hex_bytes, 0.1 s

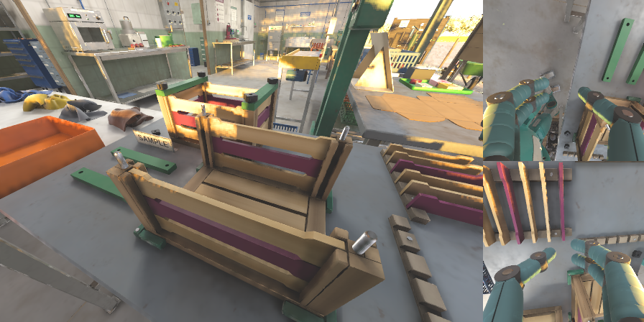R 386 117 208, -6 99 -10, -37 -11 -92, 20, tips 0 -19 145, 12 18 147, -12 18 146. L -344 42 75, 0 100 0, 28 0 96, 39, tips 0 29 145, 12 -27 146, -12 -28 147. Base. Head -5 38. Camera 294, 0 62 79, 100 0 0

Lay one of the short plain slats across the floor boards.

89178A8EC800800800D69800800800800800800800800800800800800800800800AF9800800800800800800800800800800800800800800
